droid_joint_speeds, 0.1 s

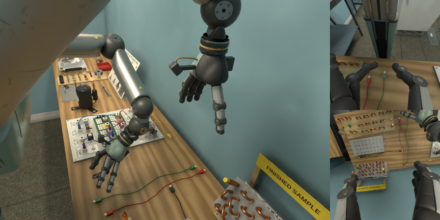R joints 141 20 -127 94 -72 46 65, 540 -148 522, 0 0 -100, 0 100 0, 126, tips 0 -75 145, 23 74 147, 0 74 147, -23 74 147. L joints 85 21 -122 100 -62 40 80, 267 80 174, -77 -11 -63, -9 99 -6, 33, tips 0 26 145, 23 -104 128, 0 -24 147, -23 -104 128. Torso joints 927. Base. Camera 262 -539 807, 34 78 -53, 92 -38 5

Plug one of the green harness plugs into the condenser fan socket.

[0.00, 0.00, 0.00, -0.01, 0.00, 0.01, -0.01, 0.00, 0.000, 0.000, 0.000, 0.000, 0.000, 0.000, 0.000, 0.000, 0.000, 0.000, 0.000, 0.000, -0.12, -0.08, -0.07, -0.18, 0.03, -0.04, -0.10, 0.74, 0.000, 0.000, 0.000, 0.000, 0.000, 0.000, 0.000, 0.000, 0.000, 0.000, 0.000, 0.000, -0.002, 0.000, 0.000, 0.00]
